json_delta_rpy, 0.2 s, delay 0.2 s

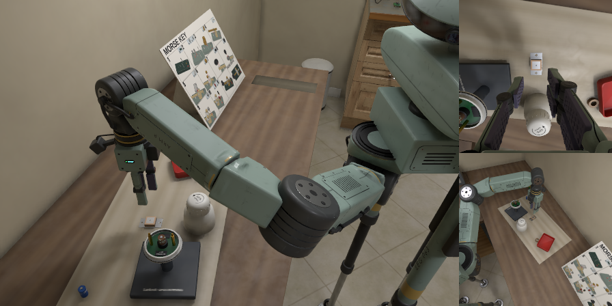R 741 50 124, 0 0 -100, -1 -100 0, 34. Base. Camera 553 578 664, 0 -77 -63, -100 0 0

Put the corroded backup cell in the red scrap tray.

{"arm": {"position": {"x": -18.0, "y": 38.8, "z": 7.6}}}
